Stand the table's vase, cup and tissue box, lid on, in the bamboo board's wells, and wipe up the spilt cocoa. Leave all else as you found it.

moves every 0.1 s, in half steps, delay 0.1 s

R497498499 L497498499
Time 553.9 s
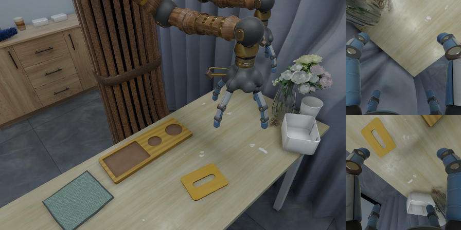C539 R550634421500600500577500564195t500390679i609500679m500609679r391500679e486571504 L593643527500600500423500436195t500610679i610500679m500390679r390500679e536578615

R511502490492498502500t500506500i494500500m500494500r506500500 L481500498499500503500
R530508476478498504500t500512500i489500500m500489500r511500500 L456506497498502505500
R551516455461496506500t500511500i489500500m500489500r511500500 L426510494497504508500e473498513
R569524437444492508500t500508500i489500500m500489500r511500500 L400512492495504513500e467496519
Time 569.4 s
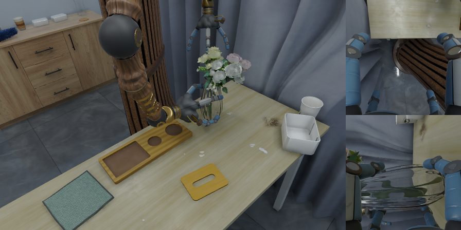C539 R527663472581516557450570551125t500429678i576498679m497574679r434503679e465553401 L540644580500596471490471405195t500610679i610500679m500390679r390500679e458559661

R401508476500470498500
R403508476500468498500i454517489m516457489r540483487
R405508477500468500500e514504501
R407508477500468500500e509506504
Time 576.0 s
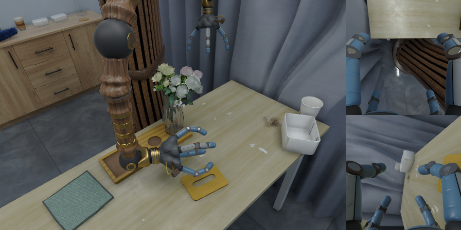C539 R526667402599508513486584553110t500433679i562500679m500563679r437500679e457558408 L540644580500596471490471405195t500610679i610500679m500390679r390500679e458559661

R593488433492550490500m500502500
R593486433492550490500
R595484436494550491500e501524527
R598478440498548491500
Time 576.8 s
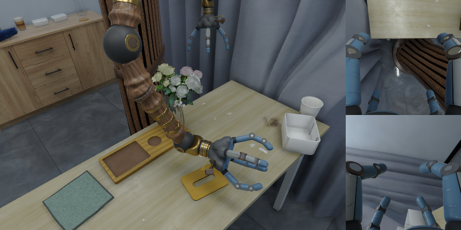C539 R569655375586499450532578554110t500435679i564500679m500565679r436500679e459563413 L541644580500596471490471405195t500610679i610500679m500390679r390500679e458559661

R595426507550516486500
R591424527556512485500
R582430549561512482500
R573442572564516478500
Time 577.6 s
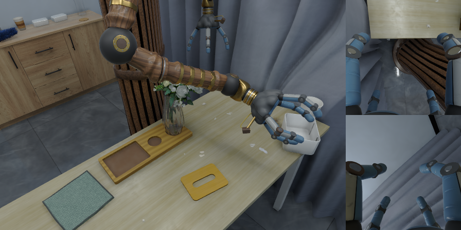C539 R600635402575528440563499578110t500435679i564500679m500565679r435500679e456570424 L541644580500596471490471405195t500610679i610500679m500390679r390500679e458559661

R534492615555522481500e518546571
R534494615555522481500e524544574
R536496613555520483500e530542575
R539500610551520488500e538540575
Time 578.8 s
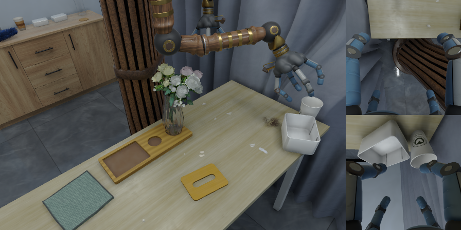C539 R631647465548579461587451509110t500435679i564500679m500565679r435500679e493590485 L541644581500596471490471405195t500610679i610500679m500390679r390500679e458559661

R546538544515504526500e600478592
R548536534513504525500e603472568
R541530529510502520500e591470543
R529522518507500516500
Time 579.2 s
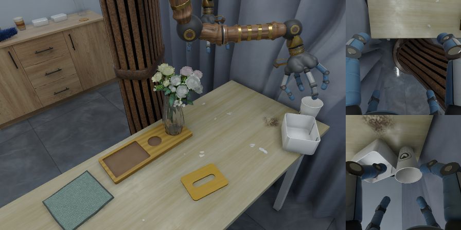C539 R641656475531590469595468503110t500435679i564500679m500565679r436500679e515584501 L541644581500596471490471405195t500610679i610500679m500390679r390500679e458559661

R513510509
R502500502502500502500
hold
hold
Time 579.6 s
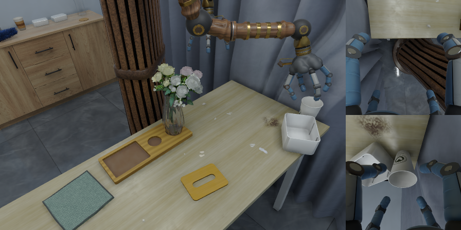C539 R643657476527591470596472502110t500435679i564500679m500565679r435500679e520582503 L541644581500596471490471405195t500610679i610500679m500390679r390500679e458559661

hold
hold
R497500495
hold
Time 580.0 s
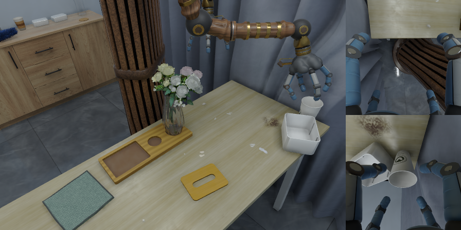C539 R643657476527591470596472502110t500435679i564500679m500565679r435500679e520582503 L541644581500596471490471405195t500610679i610500679m500390679r390500679e458559661

hold
R498500498
R502512492
R504526489500498498500
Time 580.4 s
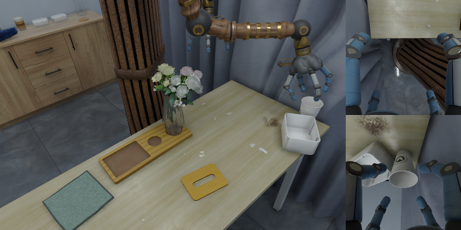C539 R643659475528591470596472502110t500435679i564500679m500565679r435500679e521582503 L541644581500596471490471405195t500610679i610500679m500390679r390500679e458559661

R507534487
R509538487
R509538487
R509536487
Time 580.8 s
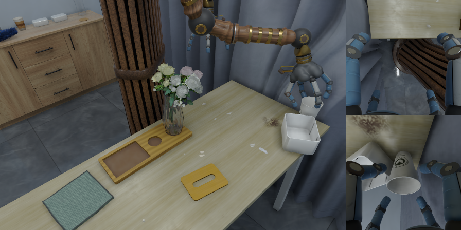C539 R646667472528591471596471503110t500435679i564500679m500565679r435500679e524581502 L541644581500596471490471405195t500610679i610500679m500390679r390500679e458559661

R506532489
R506526493
R501514494
hold
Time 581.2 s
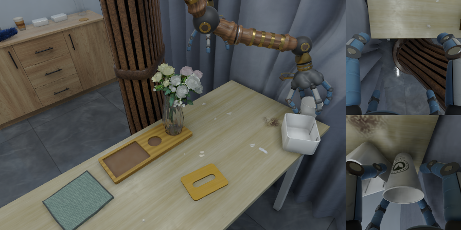C539 R647673471528591471596471503110t500435679i564500679m500565679r435500679e528579502 L541644581500596471490471405195t500610679i610500679m500390679r390500679e458559661

hold
hold
hold
Rt500505500i494500500m500494500r506500500
Rt500511500i489500500m500489500r511500500
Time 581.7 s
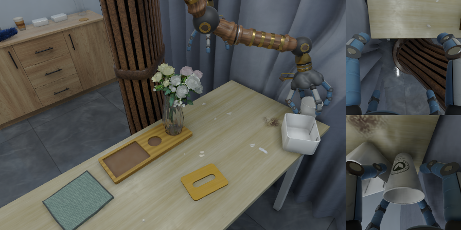C539 R647673471528591471596471503108t500436679i563500679m500564679r437500679e527580502 L541644581500596471490471405195t500610679i610500679m500390679r390500679e458559661

Rt500512500i488500500m500488500r512500500
Rt500512500i488500500m500488500r513500500
Rt500512500i488500500m500488500r512500500
Rt500502500i496500499m500496499r505500499
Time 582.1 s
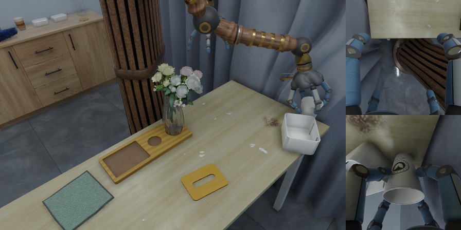C539 R647673471528591471596471503077t500452679i549500679m500549679r451500679e527580502 L541644581500596471490471405195t500610679i610500679m500390679r390500679e458559661

Rt500500499i497500498m500497498r503500498
hold
Ri497500499m500498499
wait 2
R498474500500502500500
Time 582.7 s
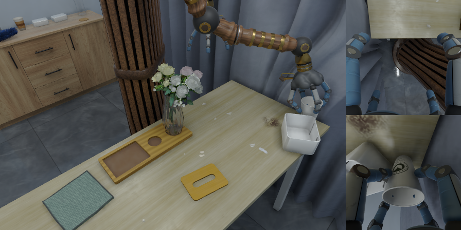C539 R647673471528591471596471503077t500451678i549500678m500548678r452500678e527580502 L541644581500596471490471405195t500610679i610500679m500390679r390500679e458559661

R498446500
R498420498
R493404493502498500500
R477400473502488500500
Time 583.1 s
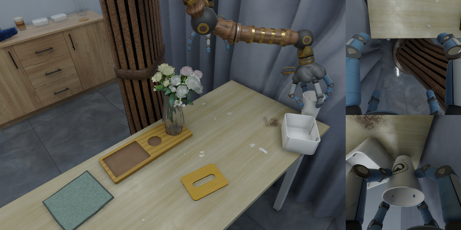C539 R647660471528591471596471503077t500451678i548500678m500548678r452500678e523581502 L541644581500596471490471405195t500610679i610500679m500390679r390500679e458559662

R456412446500474500500
R436436422500462500500
R425458407500456500500
R420468402500452500500
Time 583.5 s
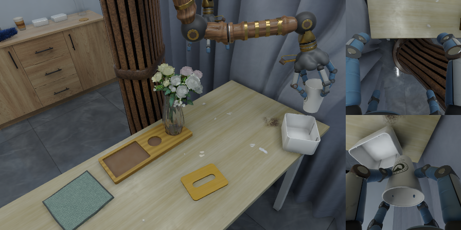C539 R636643458534591478593471524077t500451678i548500678m500548678r452500678e508588490 L541644581500596471490471405195t500610679i610500679m500390679r390500679e458559661

R420470400500450500500
R420470402500452500500
R419470406500452500500
R414472409500454500500
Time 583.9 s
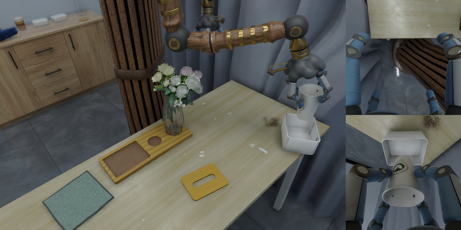C539 R619636438540591492577471556077t500451678i548500678m500548678r452500678e495590480 L541644580500596471490471405195t500610679i610500679m500390679r390500679e458559661

R409476414500456500500
R404482421500458500500
R396486430500460500500
R390492439500464500500
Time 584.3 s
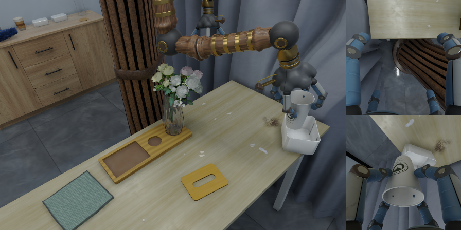C539 R599631420541591506554471579077t500451678i548500678m500548678r452500678e488590476 L541644580500596471490471405195t500610679i610500679m500390679r390500679e458559661

R388496449500466500500e460500484
R384502460500470502500e443498480
R382506470502476502500
R378510477502480500500
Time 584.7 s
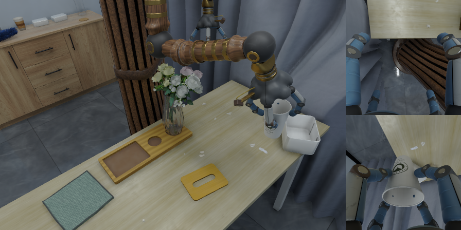C539 R573631410538591515533471590077t500451678i548500678m500548678r452500678e475590472 L541644580500596471490471405195t500610679i610500679m500390679r390500679e458559661

R376514485500482500500
R376516489500482500500
R377516491502484500500
R379516492502484500500
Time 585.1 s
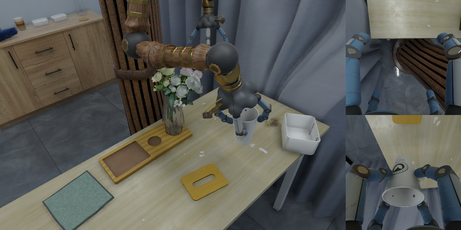C539 R546634407536591521519471594077t500451678i548500678m500548678r452500678e451586470 L540644580500596471490471405195t500610679i610500679m500390679r390500679e458559661

R379516492500484500500
R379518492500484500500
R381518494502484502500
R381520502502486502500
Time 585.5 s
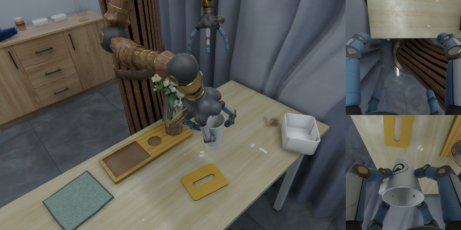C539 R519638405533591525508471595077t500451678i548500678m500548678r452500678e432578471 L540644580500596471490471405195t500610679i610500679m500390679r390500679e458559661

R382526511500486500500e431466527
R387532526500488500500e435464540
R395534544500490500500e437460548
R404538560500492502500e443460560
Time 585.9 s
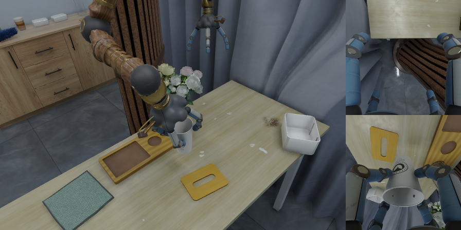C539 R493645409530591528498471596077t500451678i548500678m500548678r452500678e417570480 L540644580500596471490471405195t500610679i610500679m500390679r390500679e458559661

R414544572502494502500
R430546586
R440548594500500500500
R451546598500502500500
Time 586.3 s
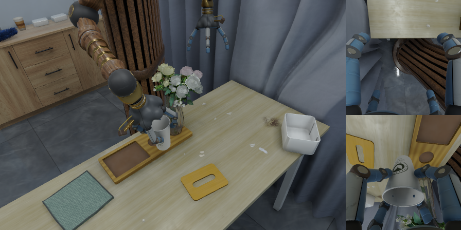C539 R474655427529591529495471596077t500451678i548500678m500548678r452500678e407561497 L540644580500596471490471405195t500610679i610500679m500390679r390500679e458559661

R462544594e486470577
R475534572502502500500
R484522548
R493512523
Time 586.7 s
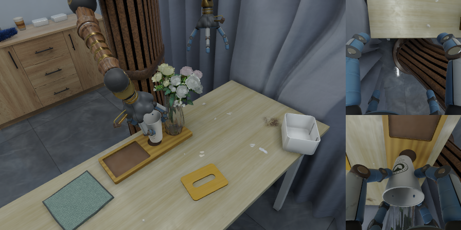C539 R467663445530591529496471596077t500451678i548500678m500548678r452500678e405555510 L540644581500596471490471405195t500610679i610500679m500390679r390500679e458559661

hold
hold
Rr501500500
hold
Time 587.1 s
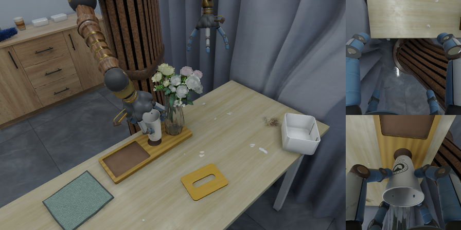C539 R466664447529591529496471596077t500451678i548500678m500548678r452500678e405555510 L540644580500596471490471405195t500610679i610500679m500390679r390500679e458559661

hold
Rr502500500
R504500499
hold
Rm499498500
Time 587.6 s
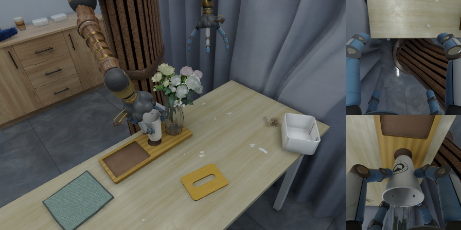C539 R466664447529591529496471596077t500451678i548500678m500548678r452500678e405555510 L540644581500596471490471405195t500610679i610500679m500390679r390500679e458559661

hold
hold
R500514498495502505500m500499500
R501526496490502510500
R501526496492500509500
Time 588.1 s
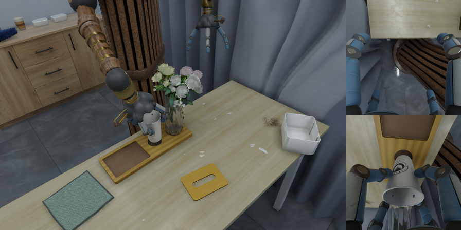C539 R466667446526593526498474597077t500451678i548500678m500548678r452500679e406556511 L540644581500596471490471405195t500610679i610500679m500390679r390500679e458559661

R502520498
R500518500498500502500
R500516498
R502510500
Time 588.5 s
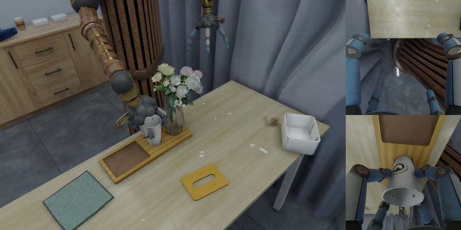C539 R466672446525594524498476597077t500451678i548500678m500548678r452500679e407557511 L540644581500596471490471405195t500610679i610500679m500390679r390500679e458559661

R502504500
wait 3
Ri499500500r501500500
Rt500499500i501500500m500501500r499500500
Rt500498500i502500500m500502500r498500500
Rt500497500i502500500m500503500r498500500
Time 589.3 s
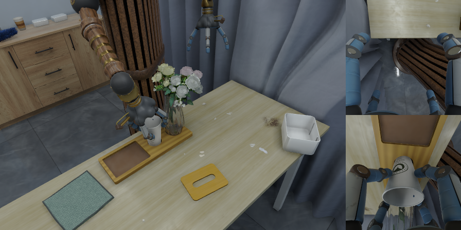C539 R466672446525594524498476597079t500450678i549500678m500549678r451500679e407557511 L540644581500596471490471405195t500610679i610500679m500390679r390500679e458559661

Rt500497500i503500500m500503500r497500500
Rt500493500i508500500m500508500r491500500
Rt500488500i513500500m500513500r486500500
Ri512500500m500512500r488500500
hold
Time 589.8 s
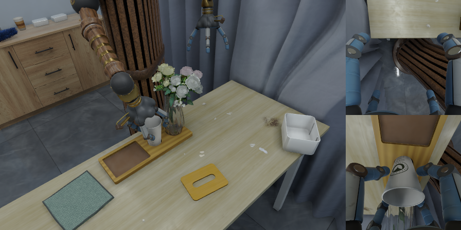C539 R466672446525594524498476597100t500439678i559500678m500559678r440500679e407557511 L540644581500596471490471405195t500610679i610500679m500390679r390500679e458559661

Rt500497501i504500501
hold
R500496498
R495480493m500501501
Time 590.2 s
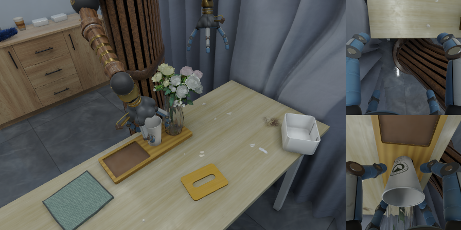C539 R466672446525594524498476597109t500435679i565500679m500564678r436500679e407557511 L540644581500596471490471405195t500610679i610500679m500390679r390500679e458559661

R490460488e491488504
R487444485e487484505
R485438485e481480502
R487448485e484484499
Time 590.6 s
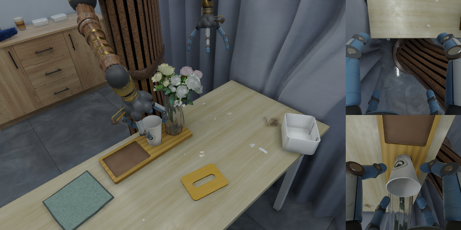C539 R463661443524594523498476597110t500435679i565500679m500565679r436500679e403553512 L540644581500596471490471405195t500610679i610500679m500390679r390500679e458559661

R492464488e490490498
R497480493
R500494498
hold
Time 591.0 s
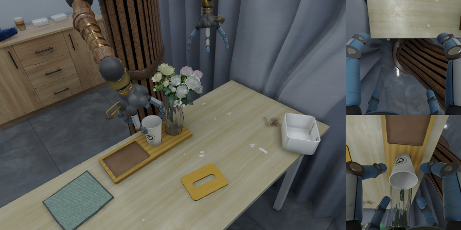C539 R462655442525594524498476597110t500435679i565500679m500565679r436500679e402552512 L540644581500596471490471405195t500610679i610500679m500390679r390500679e458559661

hold
R515502477498500502500t500498500i502500500m500502500r496500500
R530502451495502503500t500492500i508500500m500508500r491500500
R543504427493502505500t500487500i513500500m500513500r486500500
R553506409489504504500t500484500i517500500m500517500r483500500e536550444
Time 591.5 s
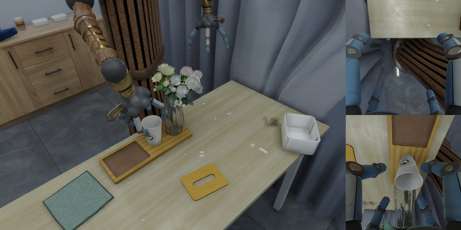C539 R466656435524595521499478598120t500430679i570500679m500570679r430500679e405557505 L540644581500596471490471405195t500610679i610500679m500390679r390500679e458559661

R561506402487504505500t500483500i518500500m500518500r482500500e547554440
R567506403487504505500t500483500i518500500m500518500r482500500e550552435
R575506411486502507500t500484500i517500499m500518499r483500500e554550435
R587506424486500507500t500484499i517500499m500517499r483500499e561550439
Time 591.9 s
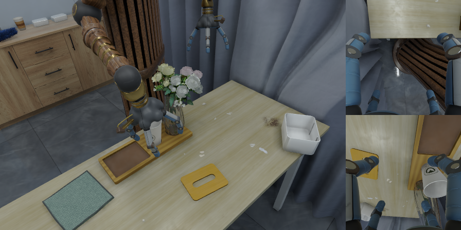C539 R479657413521597512503487599165t500407679i592500680m500592680r408500679e416569490 L540644580500596471490471405195t500610679i610500679m500390679r390500679e458559661

R600508441486498507500t500486499i515500499m500515499r485500499e566546446
R608510461488496508500t500491500r491500500e566542454
R614512482489494506500t500496500e567536463
R618510502491492506500
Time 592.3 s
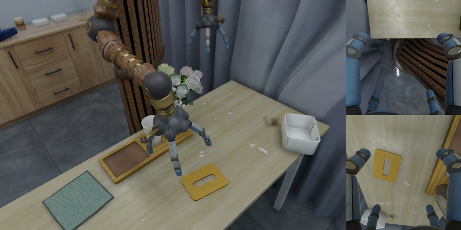C539 R501660401515599505501495600195t500390679i610500678m500610678r390500679e431578479 L540644580500596471490471405195t500610679i610500679m500390679r390500679e458559661

R617510518493492507500
R615510527493490505500
R612510531493490505500
R611508535495488505500
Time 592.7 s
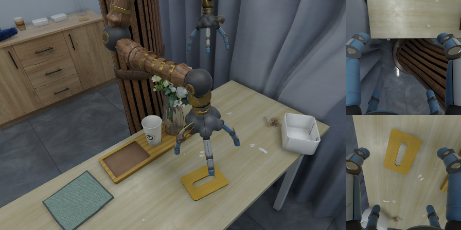C539 R527662405511599501494500600195t500390679i610500678m500610678r390500679e446584474 L540644580500596471490471405195t500610679i610500679m500390679r390500679e458559661

R611506537497488504500
R610506539497488504500
R610504539497488504500
R610502541499486504500
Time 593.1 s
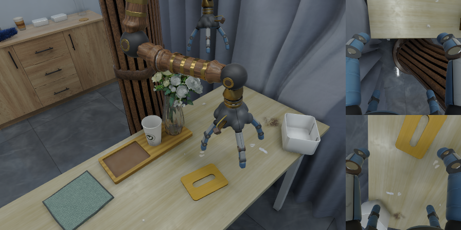C539 R552664413507600499485502599195t500390679i610500678m500610678r390500679e465589473 L541644580500596471490471405195t500610679i610500679m500390679r390500679e458559661

R608502542499486504500
R608500542498486502500
R607498544500486502500
R607498546500486502500
